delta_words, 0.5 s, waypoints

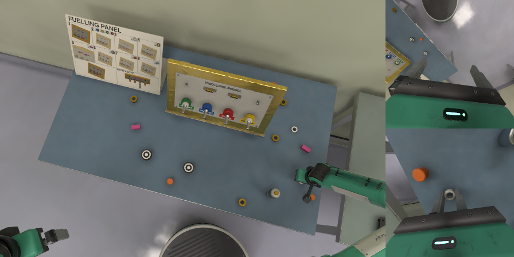R 469 1300 119, 1 100 0, -97 1 26, 26. L -336 690 -79, 0 100 0, -91 0 -43, 110. Base. Camera 1324, 0 97 26, 100 0 0

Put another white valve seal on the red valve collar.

R left 72 up 63 away 30 tipaway 16 tipright 4 close 26 L left 1 near 1 tipaway 0 B500500500
